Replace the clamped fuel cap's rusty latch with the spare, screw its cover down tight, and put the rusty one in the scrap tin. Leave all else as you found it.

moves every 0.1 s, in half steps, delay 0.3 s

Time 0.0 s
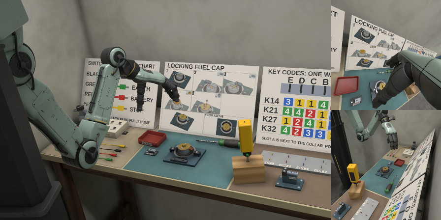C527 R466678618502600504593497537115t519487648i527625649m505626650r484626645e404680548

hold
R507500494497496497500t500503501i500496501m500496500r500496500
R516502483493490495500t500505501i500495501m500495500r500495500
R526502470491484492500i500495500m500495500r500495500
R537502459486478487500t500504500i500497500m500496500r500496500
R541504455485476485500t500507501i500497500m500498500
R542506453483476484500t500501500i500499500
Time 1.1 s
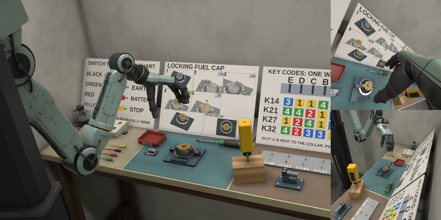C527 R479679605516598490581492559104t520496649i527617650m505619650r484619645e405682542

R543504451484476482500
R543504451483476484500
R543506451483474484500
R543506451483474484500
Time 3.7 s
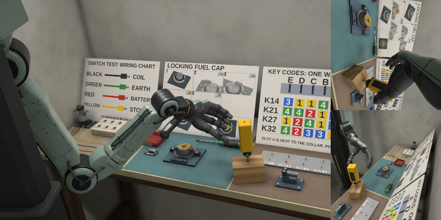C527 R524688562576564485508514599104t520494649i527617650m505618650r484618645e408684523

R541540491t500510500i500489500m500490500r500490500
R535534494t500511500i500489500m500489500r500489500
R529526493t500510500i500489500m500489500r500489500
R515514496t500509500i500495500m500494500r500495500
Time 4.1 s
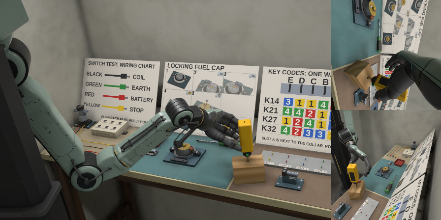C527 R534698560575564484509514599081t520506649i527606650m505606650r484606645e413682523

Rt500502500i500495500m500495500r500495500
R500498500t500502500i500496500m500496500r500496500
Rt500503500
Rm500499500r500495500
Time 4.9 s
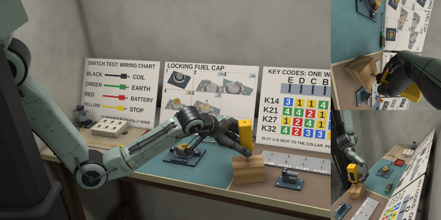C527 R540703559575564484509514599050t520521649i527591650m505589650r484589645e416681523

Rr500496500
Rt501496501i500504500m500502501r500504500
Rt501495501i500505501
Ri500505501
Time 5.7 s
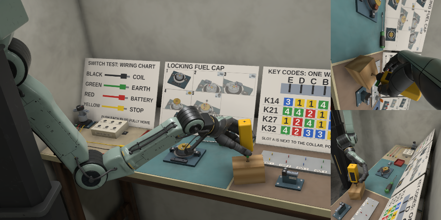C527 R540703559575564484509514599049t520522649i527590650m505589650r484589645e416681523

hold
Rt500502500
hold
R500498500t499500500i500502500m500503500r500502500
R498490499503500503500t500496500i500505500m500506500r500506500
R496480498508500508500t500495500i500505500r500505500
R495474496510502511500
R496472494512502512500
R496472494512502512500t500500499
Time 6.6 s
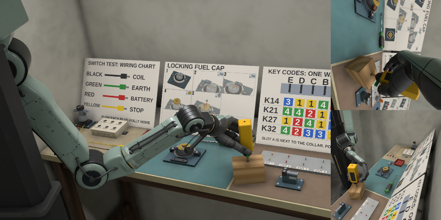C527 R540702559574565484509513599052t519521649i527591650m505592650r484592645e417681523

R495472496512500512500t500501500
R495476496509500510500
R497482497508500508500
R498488499505500504500
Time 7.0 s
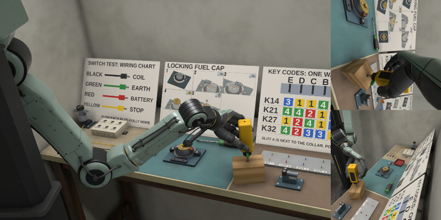C527 R538696558568573490510504599058t520517648i527594650m505595650r484595645e420680522

hold
Rt500499500
hold
Rt500502500i500498500m500498500r500498500
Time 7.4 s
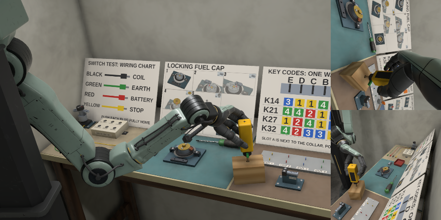C527 R537693558564577494509500600058t520518649i527594650m505595650r484595645e423679521

Rt500506500i500495500m500495500r500495500
Rt500509500i500492500m500492500r500492500
Rt500510500i500490500m500490500r500490500
R500500500t500511500i500489500m500489500r500489500
Rt500503500i500496500m500497500r500495500
Rt501512497i500496499m500499499
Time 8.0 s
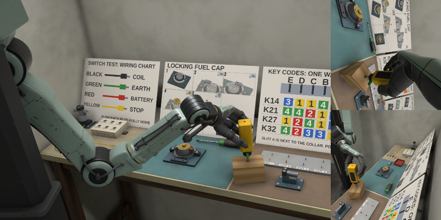C527 R538693558564577494509500600051t520521649i527591650m505591650r484592645e423679522

Rt502526492i500490496m500497497r500496499
Rt503535488i500483495m500492497r500495498
Rt502532489r500494498
Rt502533489i499479494m500489497
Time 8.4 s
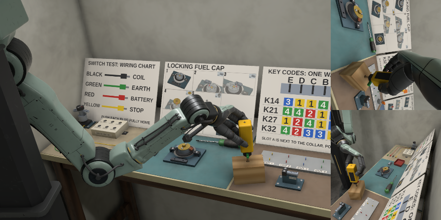C527 R538693558564577494509500600039t520526649i527584650m505584650r484583646e423679522

hold
hold
R500478500r501495499
R500454500
R502426501
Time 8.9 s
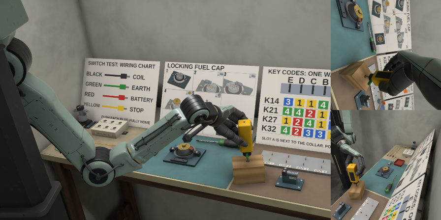C527 R538693557564577494509501600036t521530648i527584650m505584650r483584645e423679522

R497410503
R480412515500504500500t500533489
R461428531500506500500
R440452548500508500500
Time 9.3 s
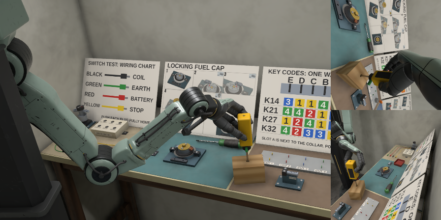C527 R538684557564577494509501600036t521529648i527584650m505584650r484583645e427677522

R427472558500510500500
R423482563500512500500
R423486563500512500500
R423492563500510500500
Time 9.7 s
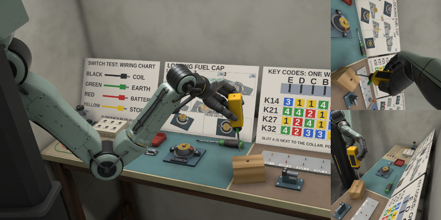C527 R530669563563577491513501599036t521529648i527584650m505584650r484583645e428676526

R421498562500510500500
R424506561500510500500t499533489m501490497r500495499
R424514561499510502500
R425520559499510502500
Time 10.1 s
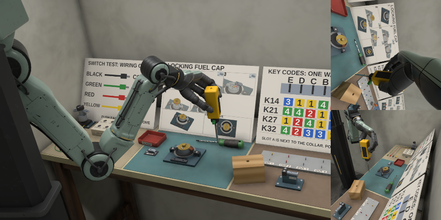C527 R513667577562577485522501598036t521529648i527584650m505584650r484583645e418680531

R426524560500510500500
R430526557500510500500
R436526548500508500500t498533489
R457528534500504500500
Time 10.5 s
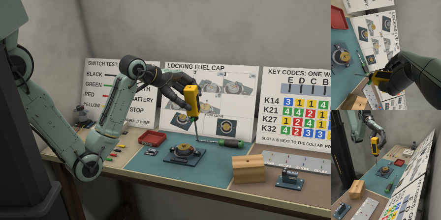C527 R496670590560577479530502595036t521529648i527584650m505584650r483583646e407683535

R478528517
R493516506502500501500
hold
hold
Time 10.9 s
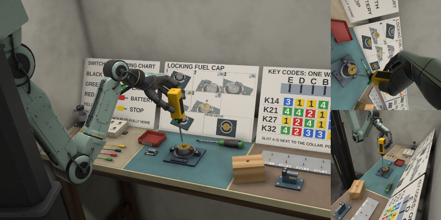C527 R482676600559577475536502593036t521529648i527584650m505584650r483583646e399684535

hold
hold
hold
Rt497533489i500480495r501494498
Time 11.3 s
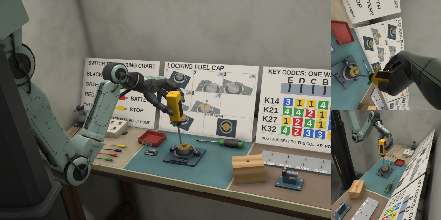C527 R482678601559577476536501593036t520529648i527584650m505584650r483583646e397685534

hold
hold
R499506502498502499500
R499514502
R498516504501500498500
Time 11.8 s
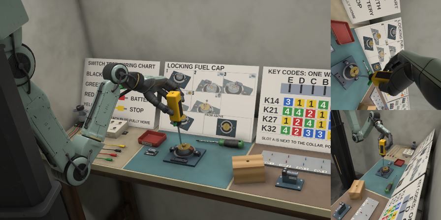C527 R482678601559577476536501593036t520529648i527584650m505584650r484583645e397685534

R500514504
R499514502
R500514500
R500508500
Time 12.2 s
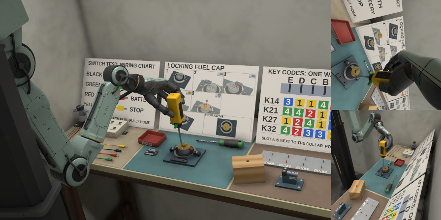C527 R482681601559577475537502593036t520529648i527584650m505584650r484583645e396685533

R499508497
hold
R501510498
hold
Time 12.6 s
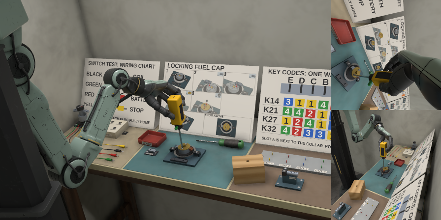C527 R482683602560576475537501593036t519529648i527584650m505584650r484584645e395685532

R499512497497500501500
R499518497
R501522498
R502522496
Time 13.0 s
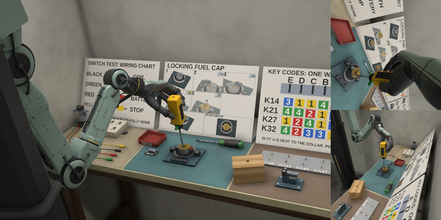C527 R482683602560576476537500593036t519529648i527584650m505584650r484583645e395685531

Rt506534489r501495499
hold
R502522496
hold
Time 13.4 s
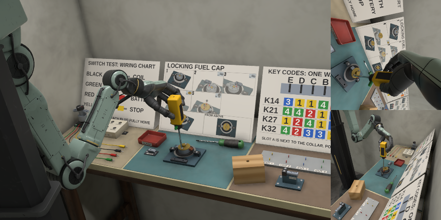C527 R481683602561576476537499593036t516529648i526583649m505584650r483585645e395685531

hold
hold
hold
hold
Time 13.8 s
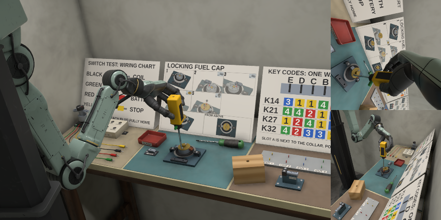C527 R481683602561575476537499593036t517529648i526583649m505584649r484585646e395685531

hold
hold
hold
hold
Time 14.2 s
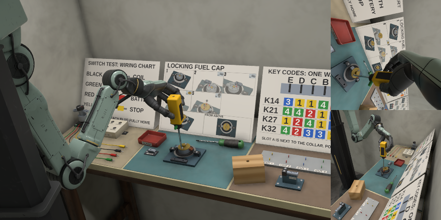C527 R481683602561575476537499593036t517529648i526583649m505584649r484585646e395685531

hold
hold
hold
hold
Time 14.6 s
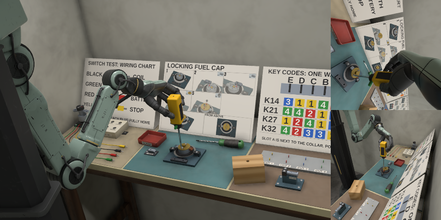C527 R481683602561575476537499593036t517529648i526583649m505584649r484585646e395685531

hold
R503526497
hold
R501510498
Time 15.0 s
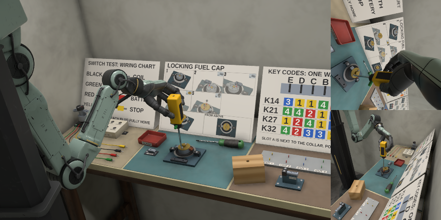C527 R481682602561575476537499593036t517529648i526583649m505584649r484585646e395685531

hold
hold
hold
hold
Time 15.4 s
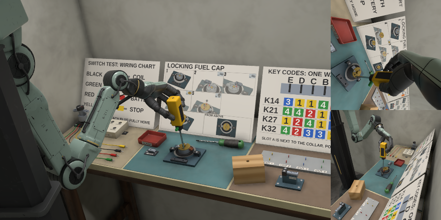C527 R482684602561576475537501593036t518529648i527583650m505584649r484584645e395685531

hold
Rt503534489
hold
hold
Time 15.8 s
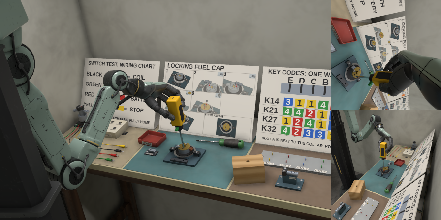C527 R482684602561576475537501593036t519529648i527583650m505584649r484584645e395685531

R501506498
R501500498
R503494499
R503488499
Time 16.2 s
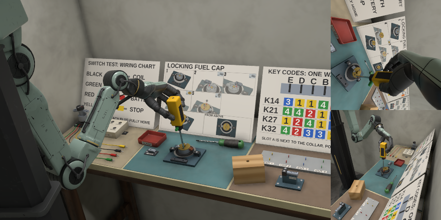C527 R482684602561576475537501593036t518529648i527583650m505584649r484584645e395685531

R500482500t501534489
R498480499
R498482499
R500486500
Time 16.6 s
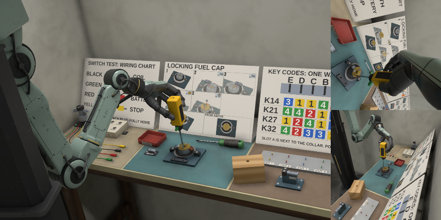C527 R482683601560576475537501593036t519529648i527583650m505584649r484584645e395685532

hold
hold
Rt500534489
hold
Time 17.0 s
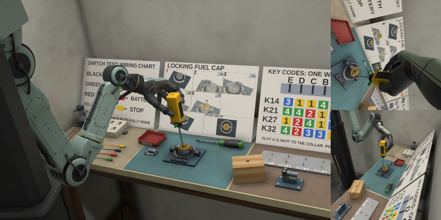C527 R482680601560576475537501593036t519529648i527583650m505584649r484584645e397685533

hold
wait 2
R511486490500498500500
R528472475500496500500
R548464460502492501500t499534489
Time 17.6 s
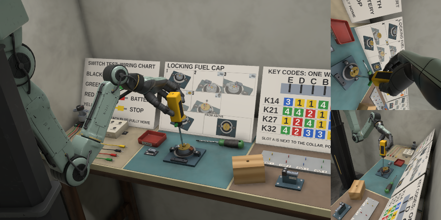C527 R482680601560576475537501593036t519529648i527583650m505584650r484584646e397685534

R562462446502490501500
R572460439500490500500
R574462438500490500500
R574470438500490500500
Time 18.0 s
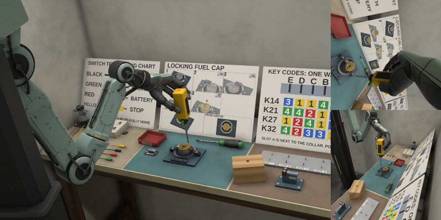C527 R488675597560576478534501594036t518529648i527583650m505584650r484584646e401684534

R575480437500488500500
R578492436500488500500
R579502434500490500500
R576508435502490501500
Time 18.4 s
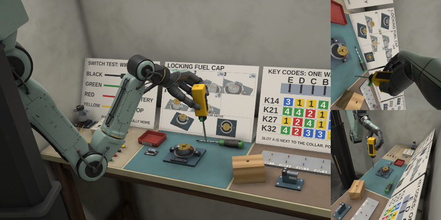C527 R507667582562577484524501597036t518529648i527583650m505584650r484584646e413681533

R575512437502488501500
R573514438500488500500
R566516443500490500500
R545522461500494500500
